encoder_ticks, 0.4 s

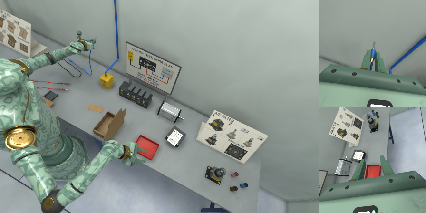R joints 78 79 -60 106 -152 79 51, 559 -510 1175, 74 -29 -60, -55 -78 -30, 42. L joints 48 48 -22 117 41 -125 -79, 551 460 1206, 68 67 -32, 71 -70 6, 13. Torso joints 368. Base. Camera 382 -703 2064, 38 42 -83, 88 -45 17
2935,2950,1361,3250,322,2942,2625,42,2597,2595,1796,3377,2516,631,1155,13,368,0,0,2048

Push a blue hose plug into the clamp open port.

2935,2950,1361,3249,323,2941,2625,42,2745,2553,1755,3322,2631,725,986,0,368,0,0,2048
